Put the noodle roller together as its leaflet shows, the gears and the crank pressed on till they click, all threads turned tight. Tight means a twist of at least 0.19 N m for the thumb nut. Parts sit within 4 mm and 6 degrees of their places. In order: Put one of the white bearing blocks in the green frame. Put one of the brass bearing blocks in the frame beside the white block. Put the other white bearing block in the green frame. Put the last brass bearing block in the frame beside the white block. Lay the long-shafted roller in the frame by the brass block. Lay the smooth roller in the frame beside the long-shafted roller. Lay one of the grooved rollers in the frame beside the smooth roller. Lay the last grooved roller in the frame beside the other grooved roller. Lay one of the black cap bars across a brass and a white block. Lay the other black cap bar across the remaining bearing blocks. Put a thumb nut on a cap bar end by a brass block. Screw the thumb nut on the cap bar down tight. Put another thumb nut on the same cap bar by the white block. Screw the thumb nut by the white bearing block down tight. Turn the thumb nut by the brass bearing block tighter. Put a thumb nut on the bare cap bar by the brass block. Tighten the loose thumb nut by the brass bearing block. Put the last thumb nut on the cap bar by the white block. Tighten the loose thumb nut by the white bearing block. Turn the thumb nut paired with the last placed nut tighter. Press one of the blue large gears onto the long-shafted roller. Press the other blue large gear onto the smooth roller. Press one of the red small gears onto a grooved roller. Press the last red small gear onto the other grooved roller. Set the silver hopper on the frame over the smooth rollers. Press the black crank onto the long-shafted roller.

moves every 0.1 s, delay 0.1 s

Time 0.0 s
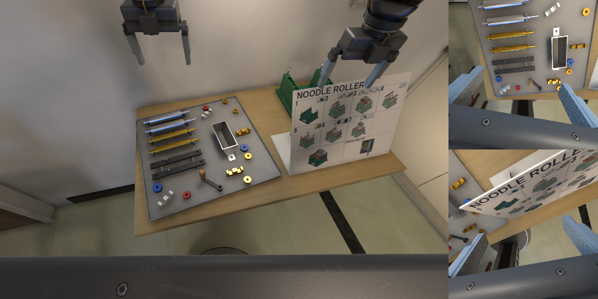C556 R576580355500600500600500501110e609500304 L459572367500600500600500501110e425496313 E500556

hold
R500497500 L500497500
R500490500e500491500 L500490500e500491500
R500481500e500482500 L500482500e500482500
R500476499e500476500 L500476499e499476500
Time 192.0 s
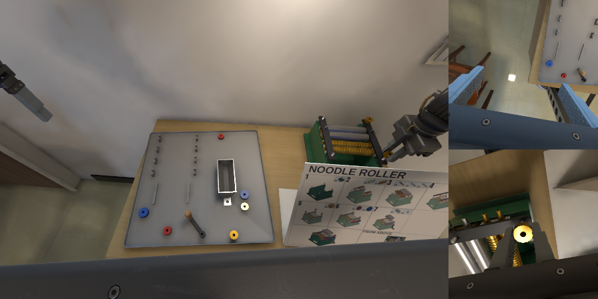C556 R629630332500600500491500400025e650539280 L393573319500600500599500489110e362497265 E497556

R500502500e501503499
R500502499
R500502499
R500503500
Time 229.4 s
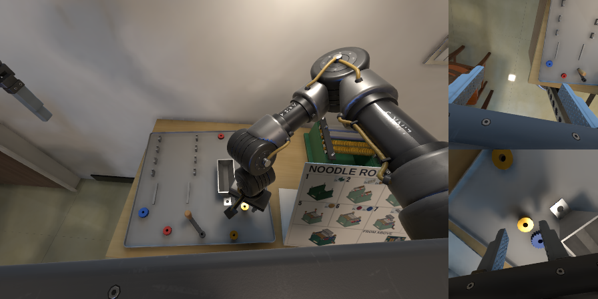C556 R516658300500600500412500547046e558563336 L393573319500600500599500489110e362497265 E497556

R500505501
R500510502e499505499
R500515503
R499516503
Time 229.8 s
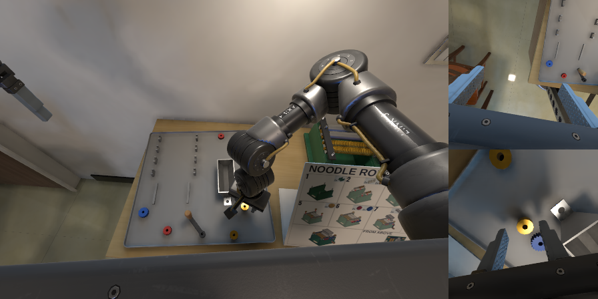C556 R516660300500600500412500547046e558564335 L393573319500600500599500489110e362497265 E497556

R499516501
R500512500
R501506500
R500502500
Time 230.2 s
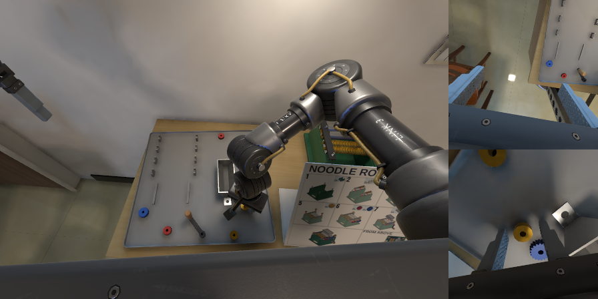C556 R516666301500600500412500547046e559569335 L393573319500600500599500489110e362497265 E497556

R500500500
R500500500500500500460
R500500500500500500460
R500500500500500500460
R500500500500500500460
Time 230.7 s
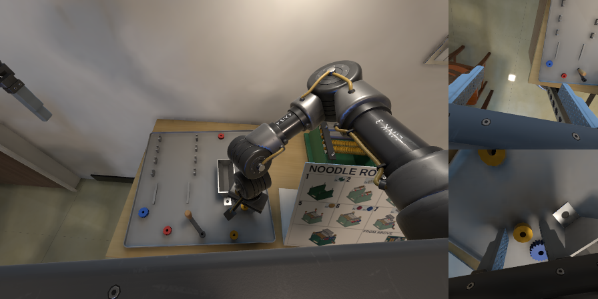C556 R516666301500600500412500547041e559570335 L393573319500600500599500489110e362497265 E497556

hold
hold
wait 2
R500491500
R501482501500501500500
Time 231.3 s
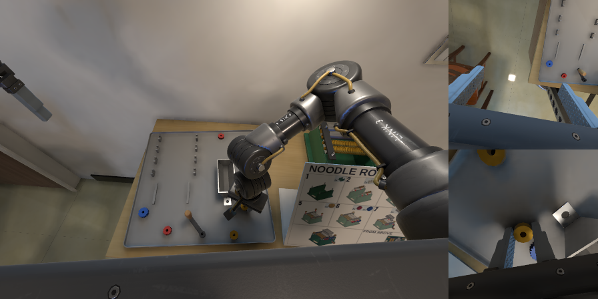C556 R516666301500600500412500547026e559570335 L393573319500600500599500489110e362497265 E497556

R504474508500506500500
R510473518500512500500
R517475532500520500500
R524478544500527500500
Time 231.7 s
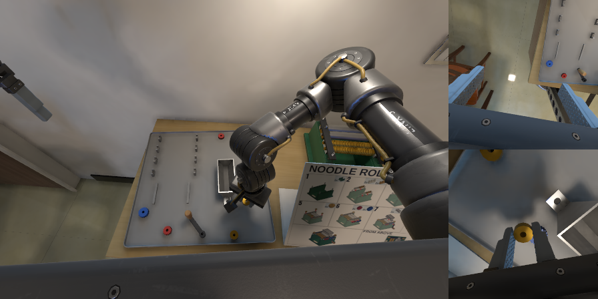C556 R518657304500600500416500554026e562562336 L393573319500600500599500489110e363497266 E497556

R528480552500532500500
R530480554500533500500e546476495
R533479552500531500500e544475492
R536478550501527500500
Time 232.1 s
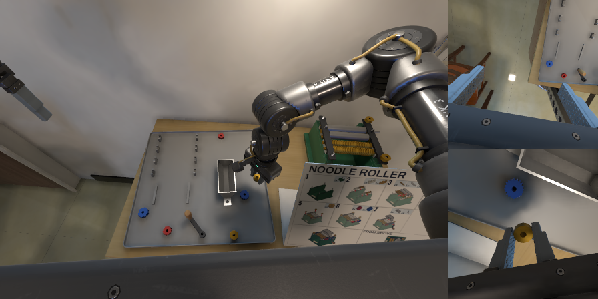C556 R528649324500600500444500583026e580552335 L393572319500600500599500489110e362497265 E497556

R540478547501523500500
R543479544500519500500
R547479541500516500500
R548480538500512500500
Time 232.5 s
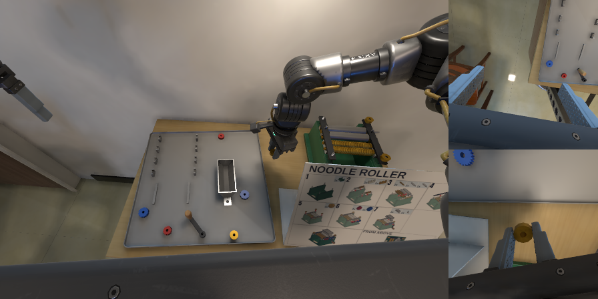C556 R543640343500600500475500597026e597545330 L393573319500600500599500489110e362497265 E497556

R550479537501511499500
R550479535500510499500e521485487
R550479536500510499500e516485489
R549479536500510500500e512488491
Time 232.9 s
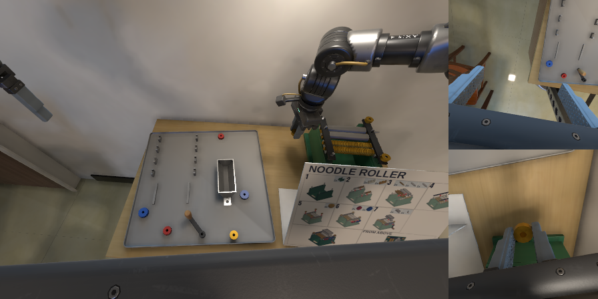C556 R563632358500600500491500600026e608539325 L393573319500600500599500489110e362497265 E497556

R547480535501509500500e506491495
R545482532501509500500e502494498
R535490525500507499500e497497501
R525498518500505499500e495501503
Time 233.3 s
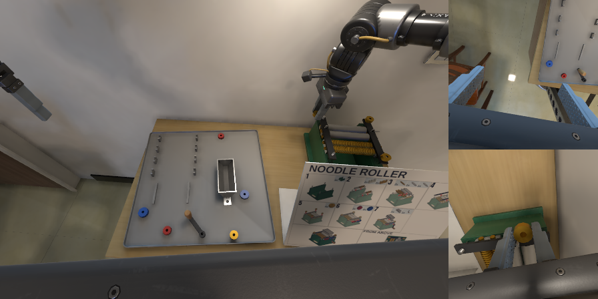C556 R582624373499600500504500600026e611535322 L393572319500600500599500489110e362497265 E497556

R513509510500503499500e495506504
R506514505
R502511502
hold
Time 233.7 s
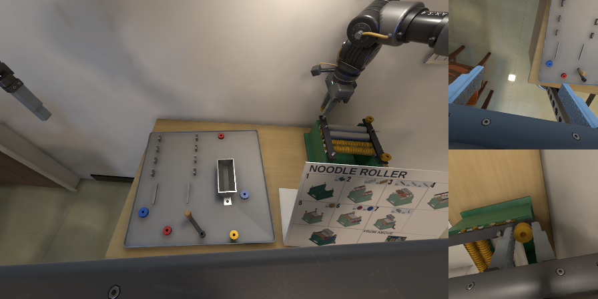C556 R589626378500600500509500600026e609537323 L393572319500600500599500489110e362497265 E497556

R500500499
hold
hold
hold
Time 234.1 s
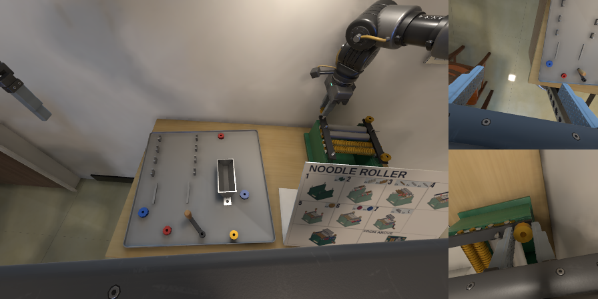C556 R589627378500600500509500600026e609537324 L393572319500600500599500489110e362497265 E497556

hold
R502501500
R504503500
R505504499
R505504499
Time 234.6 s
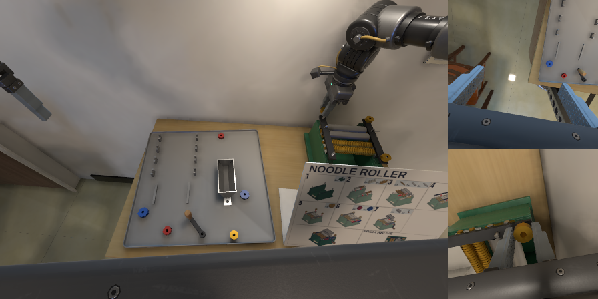C556 R590627378500600500509500600026e610538324 L393572319500600500599500489110e362497265 E497556

R505503499
R505503500
R504503500
R501504500
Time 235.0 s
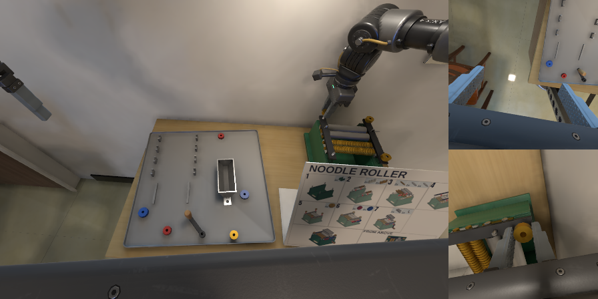C556 R592629378500600500509500600026e611539323 L393572319500600500599500489110e362497265 E497556

R500504500
R500503500
R500502499
R500502499
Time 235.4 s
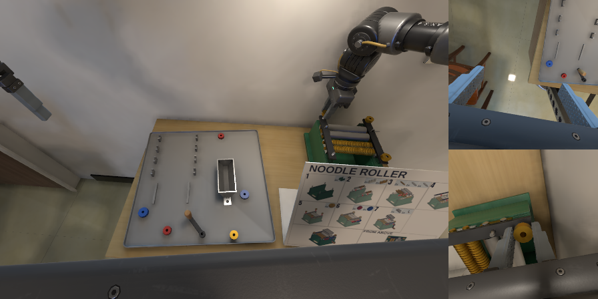C556 R592630378500600500509500600026e611540323 L393572319500600500599500489110e362497265 E497556

R500503499
R500503500
R500504500
R500504500
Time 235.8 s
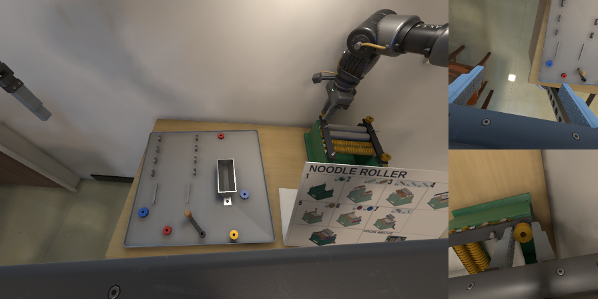C556 R592632378500600500509500600026e611540323 L393572319500600500599500489110e362497265 E497556

R500504500
hold
hold
hold
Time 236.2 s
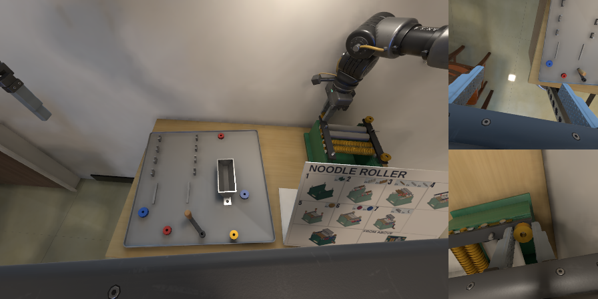C556 R592633378500600500509500600026e611541324 L393572319500600500599500489110e362497265 E497556

R499500500500515500500
R499500500500531500500
R499500500500544500500
R499500500500551500500
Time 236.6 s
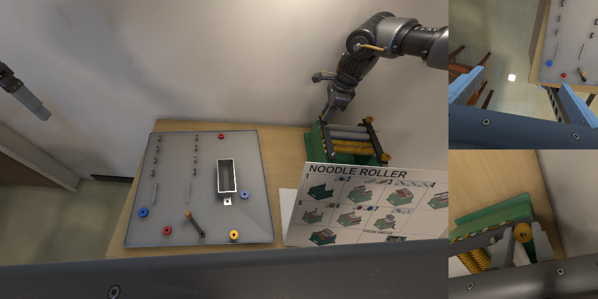C556 R592633377500600500528500596026e611542323 L393572319500600500599500489110e362497265 E497556

R499500500500555500500e501503500
R500500501500555500500e500498500
R500500501500555500500e500497500
R500500501500555500500
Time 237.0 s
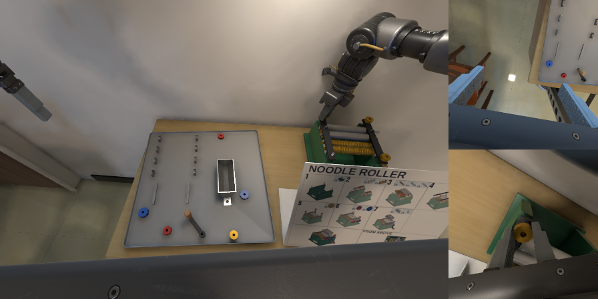C556 R592633378500600500585500552026e611544323 L393572319500600500599500489110e362497265 E497556

R500500501500555500500e500499500
R500500501501554500500
R500500501501549500500
R500500501500540500511e500503500
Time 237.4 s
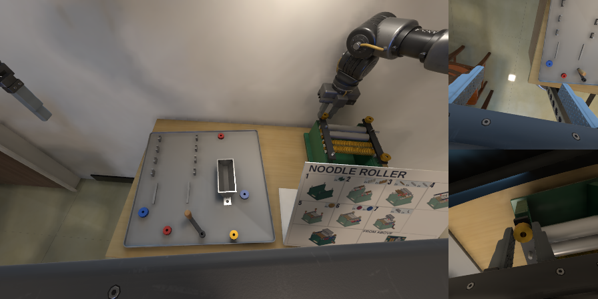C556 R592633378500600500598500480026e611544323 L393572319500600500599500489110e362497265 E497556

R500500500500524500500
R500500500500510500500
R500500500
R500500500500497500500
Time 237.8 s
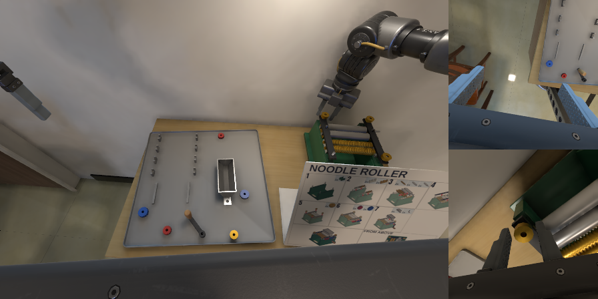C556 R592633378500600500583500445037e612545323 L393572319500600500599500489110e362497265 E497556

R500500500500484500500
R500500500500468500500
R500500500500454500500
R499500500500446500500
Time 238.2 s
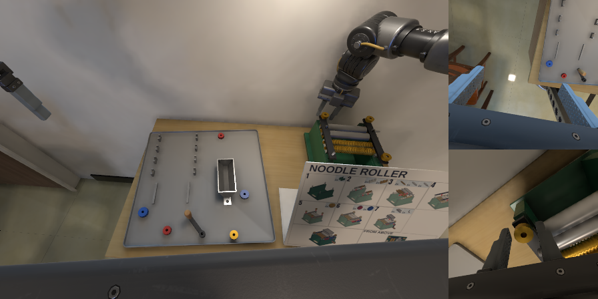C556 R592633378500600500593500463037e611544323 L393572319500600500599500489110e362497265 E497556

R500499499500442500500
R500499500500441500500e498488500
R500500500500442500500
R500500500500443500500
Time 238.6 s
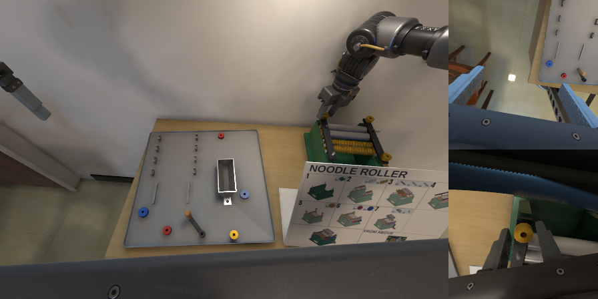C556 R592633378500600500592500539037e611541323 L393572319500600500599500489110e362497265 E497556

R500500500500442500500
R500500500500441500500e501498499
R500500500500442500500
R501500499500444500500e502502499
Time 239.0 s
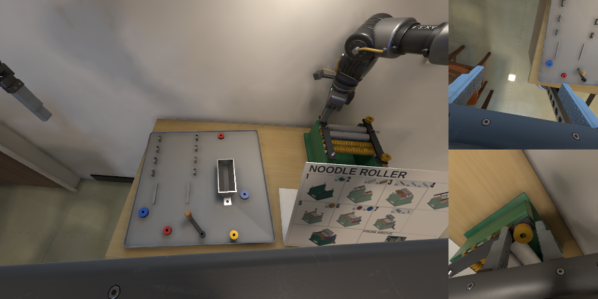C556 R592633378500600500535500594037e610539324 L393572319500600500599500489110e362497265 E497556

R500499500500449500500
R500500500500458500475e503505499
R500499500500474500500
R501500500500490500500
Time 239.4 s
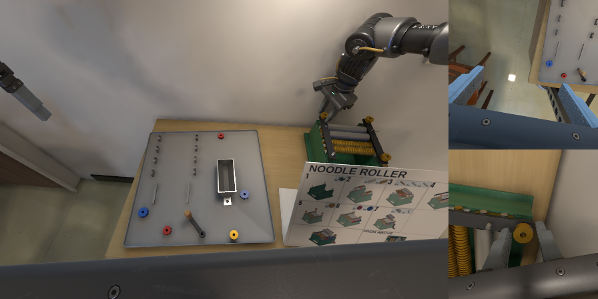C556 R592633378500600500465500594037e610539324 L393572319500600500599500489110e362497265 E497556

hold
hold
hold
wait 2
R500500501501516500500
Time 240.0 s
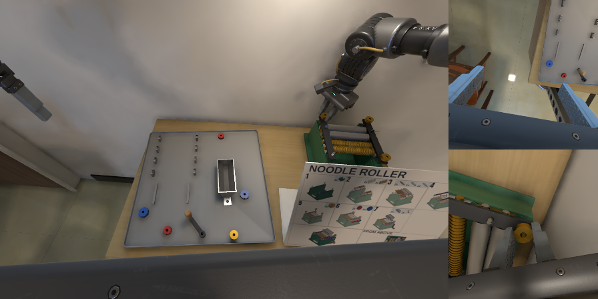C556 R592633378500600500457500590025e610540324 L393572319500600500599500489110e362497265 E497556

R500500501501533500500
R500500501500547500500
R500500500500553500500
R500500500501558500500e502507499
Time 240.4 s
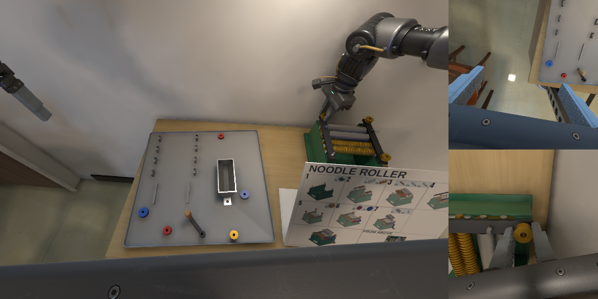C556 R592633377500600500493500600025e611542324 L393572319500600500599500489110e362497265 E497556

R500500500500559500500e502501499
R500500500500558500500
R500500500500558500500e501502500
R500500500500558500500e500501500
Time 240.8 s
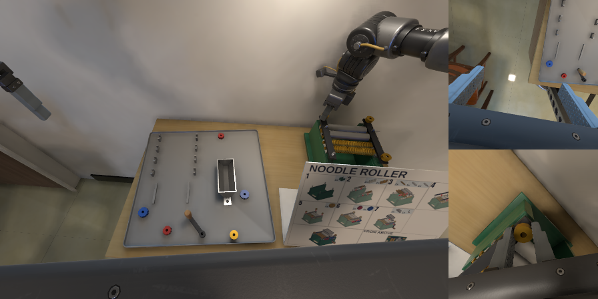C556 R592633377500600500568500574025e612544323 L393572319500600500599500489110e362497265 E497556

R500500500500559500500e500497500
R500500500500558500500
R500501500500557500500e500501500
R500501500500551500500
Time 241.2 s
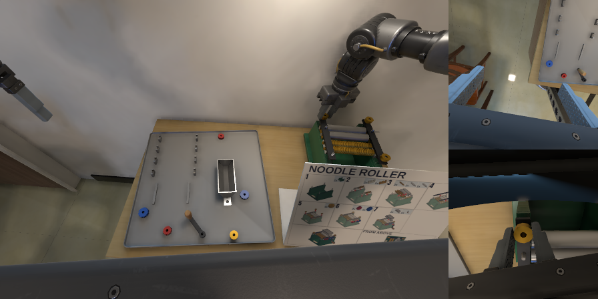C556 R592634378500600500600500502025e612545323 L393573319500600500599500489110e362497265 E497556

R500501500500543500511e500501500
R499500500500526500500
hold
hold
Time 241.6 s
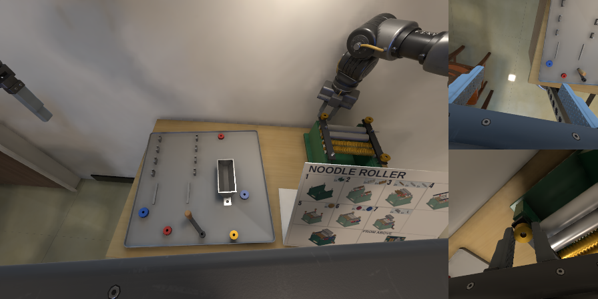C556 R592634378500600500584500446026e612545323 L393573319500600500599500489110e362497266 E497556

R500500500500497500500
R500500499500484500500
R500500500500468500500
R501500500500454500500
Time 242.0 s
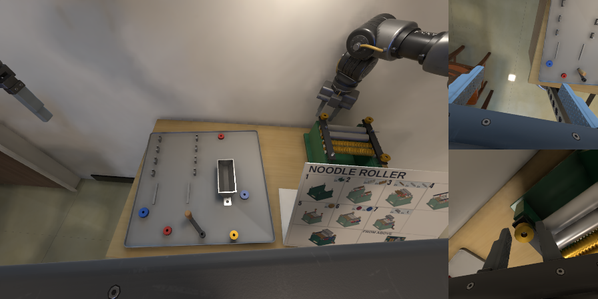C556 R592634378500600500587500451036e612545323 L393573319500600500599500489110e362497265 E497556

R500500500500446500500
R500500500500443500500e496488501
R500499500500442500500
R500499500500441500500
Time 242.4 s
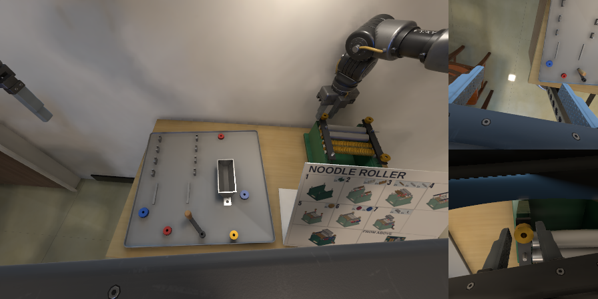C556 R592634378499600500598501519036e611542323 L393573319500600500599500489110e362497265 E497556

R500500499500442500500e499496500
R500500499500442500500e500501500
R501500500501442500500
R501500500500442500500e500500500
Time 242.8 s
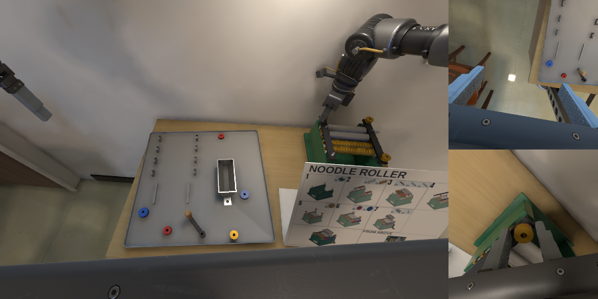C556 R592633378500600500553500585036e610539324 L393572319500600500599500489110e362497265 E497556

R500499500500443500500
R499500500500448500500e499502501
R500500500501458500475
R501500500500475500500
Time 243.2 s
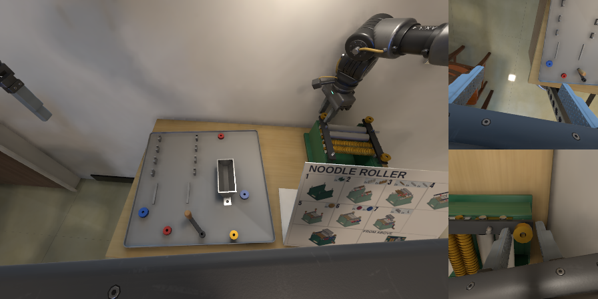C556 R592633378500600500478500598036e610539324 L393572319500600500599500489110e362497265 E497556

hold
hold
hold
hold
R500500500500516500500
